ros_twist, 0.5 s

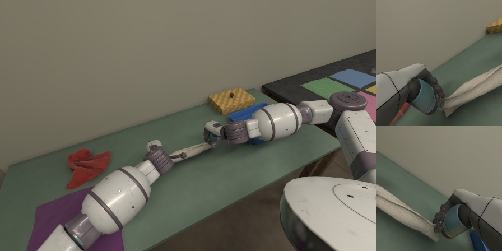R 750 -215 91, 26 -5 -96, 95 -17 26, 0, tips 21 48 154, 33 62 155, 6 62 155. L 804 63 91, 25 -4 -97, -95 17 -25, 0, tips 22 -50 152, 31 -67 155, 6 -63 152. Base. Camera 241 233 773, 64 -41 -65, -57 -82 -5

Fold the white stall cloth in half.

right_twist: {linear: {x: -0.048, y: 0.008, z: -0.049}, angular: {x: -0.02, y: -0.10, z: 0.00}}
right_gripper: {position: 0.000}
right_thumb: {thumb_x: 0.000, thumb_y: 0.000, thumb_z: 0.000}
right_index: {index_x: 0.000, index_y: 0.000, index_z: 0.000}
right_middle: {middle_x: 0.000, middle_y: 0.000, middle_z: 0.000}
left_twist: {linear: {x: -0.049, y: 0.009, z: -0.049}, angular: {x: -0.01, y: -0.10, z: 0.00}}
left_gripper: {position: 0.000}
left_thumb: {thumb_x: 0.000, thumb_y: 0.000, thumb_z: 0.000}
left_index: {index_x: 0.000, index_y: 0.000, index_z: 0.000}
left_middle: {middle_x: 0.000, middle_y: 0.000, middle_z: 0.000}
cmd_vel: {linear: {x: 0.000, y: 0.000}, angular: {z: 0.000}}
